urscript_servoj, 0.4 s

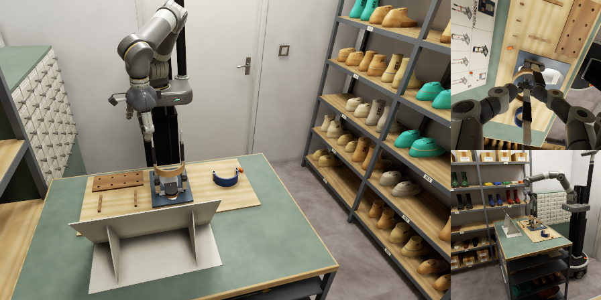R joints -23 40 -51 75 2 94 113, 677 -83 347, 0 0 -100, -98 -21 0, 20, tips 0 -24 176, 30 125 157, 0 19 178, -30 120 161. Torso joints 863. Base. Camera 1594 -71 858, -80 25 -55, 27 96 4
servoj([-0.4024, 0.6962, -0.8819, 1.3153, 0.0326, 1.6386, 1.9777])
rq_move(222)
set_thumb([0.000, -0.024, 0.176])
set_index([0.030, 0.125, 0.157])
set_middle([0.000, 0.019, 0.178])
set_ring([-0.030, 0.120, 0.161])
set_torso([0.863])
set_base([0.000, 0.000, 0.0000])

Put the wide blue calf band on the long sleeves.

servoj([-0.4271, 0.7195, -0.7049, 1.1801, -0.0725, 1.6819, 1.5983])
set_thumb([0.000, -0.023, 0.175])
set_index([0.030, 0.125, 0.156])
set_middle([0.000, 0.020, 0.177])
set_ring([-0.030, 0.124, 0.157])
set_base([0.000, 0.000, -0.0002])
